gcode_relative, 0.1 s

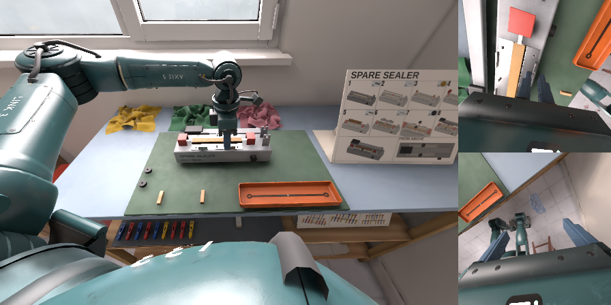R 337 -341 305, 0 1 -100, 0 -100 -1, 110. L 465 148 100, 0 0 -100, -93 -37 0, 14. Base. Head 18 45. Camera 107 25 438, 67 22 -71, 31 -95 0

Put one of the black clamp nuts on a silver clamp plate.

T2 G91 G1 X-13.9 Y18.7 Z1.3 A0.0 B-0.1 C4.8 S30.0
